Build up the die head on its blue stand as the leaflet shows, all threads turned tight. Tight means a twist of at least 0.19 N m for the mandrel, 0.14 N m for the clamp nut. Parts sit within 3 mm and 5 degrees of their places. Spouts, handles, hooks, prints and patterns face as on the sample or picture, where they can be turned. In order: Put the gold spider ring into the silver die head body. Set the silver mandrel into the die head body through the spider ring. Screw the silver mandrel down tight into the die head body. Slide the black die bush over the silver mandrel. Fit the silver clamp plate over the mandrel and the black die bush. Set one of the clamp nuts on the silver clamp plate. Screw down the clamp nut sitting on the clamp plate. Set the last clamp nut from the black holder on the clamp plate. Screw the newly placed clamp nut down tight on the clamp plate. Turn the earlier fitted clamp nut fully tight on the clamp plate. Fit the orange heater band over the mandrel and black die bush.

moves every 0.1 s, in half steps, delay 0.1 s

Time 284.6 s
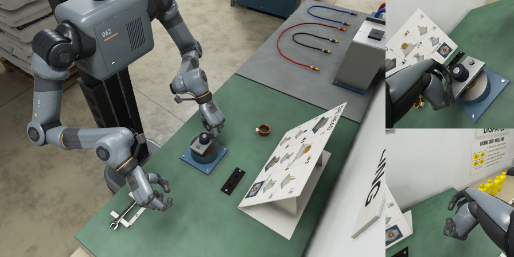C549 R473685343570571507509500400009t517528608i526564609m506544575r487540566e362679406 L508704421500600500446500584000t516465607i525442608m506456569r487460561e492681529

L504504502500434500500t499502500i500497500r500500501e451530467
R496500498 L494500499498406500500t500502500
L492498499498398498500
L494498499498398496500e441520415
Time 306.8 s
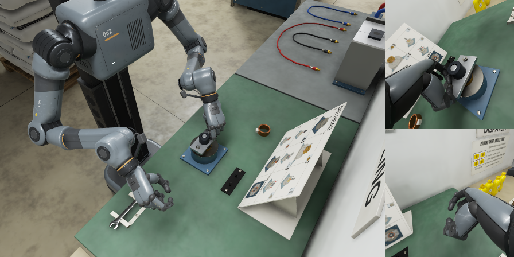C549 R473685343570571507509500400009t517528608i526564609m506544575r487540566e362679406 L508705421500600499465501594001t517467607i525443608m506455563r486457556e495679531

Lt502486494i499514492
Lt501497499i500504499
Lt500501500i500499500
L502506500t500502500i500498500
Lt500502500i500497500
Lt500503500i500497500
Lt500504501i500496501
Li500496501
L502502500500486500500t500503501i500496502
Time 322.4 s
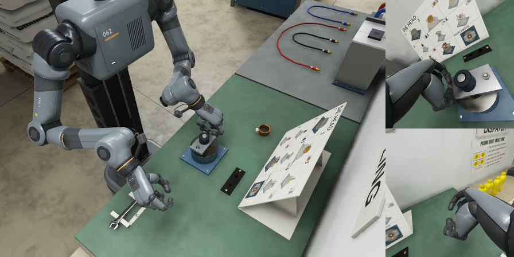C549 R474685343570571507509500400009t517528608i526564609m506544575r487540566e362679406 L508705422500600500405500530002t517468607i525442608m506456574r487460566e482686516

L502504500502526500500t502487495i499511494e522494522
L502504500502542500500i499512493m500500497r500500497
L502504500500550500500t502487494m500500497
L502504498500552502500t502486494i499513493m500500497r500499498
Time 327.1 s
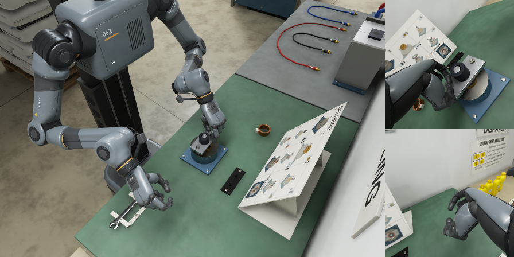C549 R473685343570571507509500400009t517528608i526564609m506544575r487540566e362679406 L508705421500600500445500584002t519468607i525443609m506456567r487458559e495679529

Lt501481490i499517488m500500499r500500499
hold
Lm500500499
Lt500490496i499509495
Lt500501500i500501500m500500501r500500501
Li500499500m500500501
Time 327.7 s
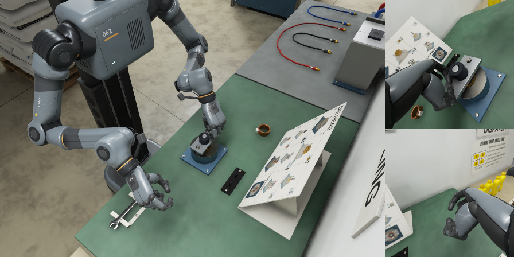C549 R473685343570571507509500400009t517528608i526564609m506544575r487540566e362679406 L508705421501600499451501587003t520468607i525443609m506456565r487458558e497678531

Lt500502500i500498500
Lt500502500i500497500
Lt500503500i500496500
Lt500503501i500496501
Lt500503501
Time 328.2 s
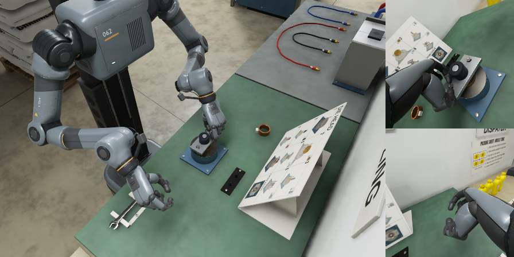C549 R474685343570571507509500400009t517528608i526564609m506544575r487540566e362679406 L508705421500600499452501588007t520471607i525440608m506456566r487458559e497678531

L500502500500482500500i500497501
L498502502500452500500
L496500502500432500500t500502500i500498501
L496500502500426498500e455526449
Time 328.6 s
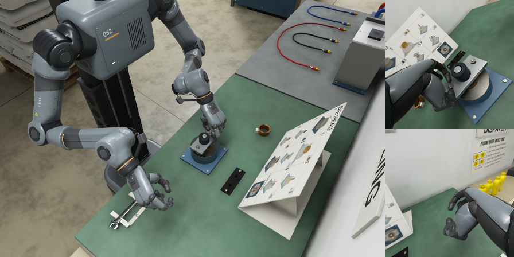C549 R474685343570571507509500400009t517528608i526564609m506544575r487540566e362679406 L509705421500600500433500575010t520473607i525438609m506456566r487458559e493680528

L498500502500444498500t498499500i500500499m500500509r500502507
L500500500500474498500t498494499i500504498m500501507r500502506
Lt499490497i499508496m500500502r500501502
Lt501488496i499511495m500500497r500500497
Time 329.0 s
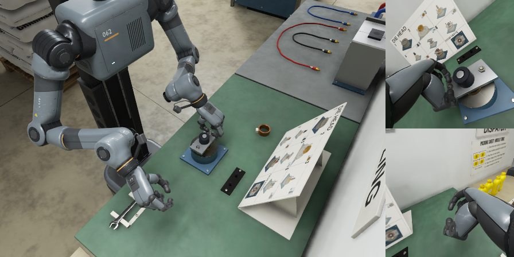C549 R474685343570571507509500400009t517528608i526564609m506544575r487540566e362679406 L508705421501600500413500549003t518469606i525441607m506456572r487460564e486684521

Lt501487494i499511494m500500497
Lt502484492i499514492m500500497r500500497
L500500500m500500497r500500497
Lt503482491i499517490m500500497
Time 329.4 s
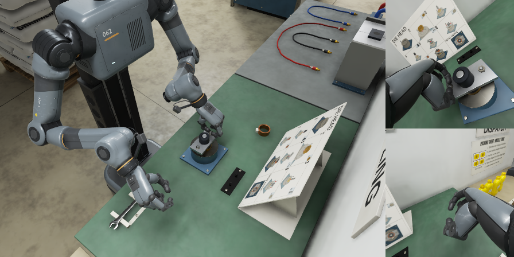C549 R473685343570571507509500400009t517528608i526564609m506544575r487540566e362679406 L508705421501600500413501550001t517467607i525442607m506456568r487460560e486684521

L502504500t504481490i499518489m500500497r500499498
Lt504480489i499519488m500500497r500499498
L502506500500512502500t504478488i498520487m500499498
L502508500502532502500m500499498r500499499
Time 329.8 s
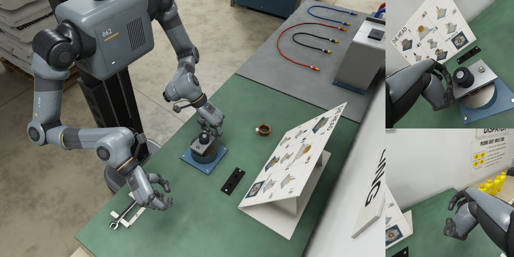C549 R473685343570571507509500400009t517528608i526564609m506544575r487540566e362679406 L508705421501600500414501551001t517467607i525443608m506456565r487459558e486684521

L502508500502546500500r500499499
L502508500502552500500r500499499
L502508500502554502500
L504508500502552502500
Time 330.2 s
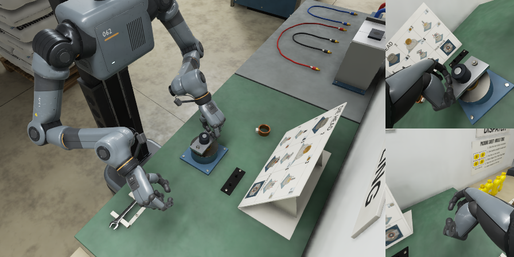C549 R473685343570571507509500400009t517528608i526564609m506544575r487540566e362679406 L508705421500600500439500579002t519467608i525443609m506455563r486457556e493680528

L502508500500540500500
L502508500500520500500
hold
hold
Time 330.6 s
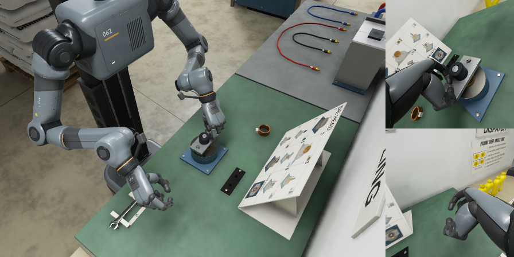C549 R473685343570571507509500400009t517528608i526564609m506544575r487540566e362679406 L508704421500600499453501588002t520468608i525443609m506455563r486457556e497678531

Lt501484492i499515490
Lt500495498i500505498
Lt500501500i500499500
Lt500502500i500498500
Lt500502500i500497500
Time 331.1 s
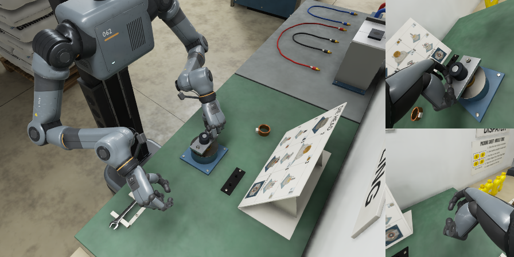C549 R473685343570571507509500400009t517528608i526564609m506544575r487540566e362679406 L508705421500600499454501589003t520469608i525443609m506455563r486457556e497678531

Lt500503500i500497500
Lt499506501i500493500m500501502r500501502
Lt498505501i501493501m500500506r500501505
Lt498504501i501493501m500499507r500502506
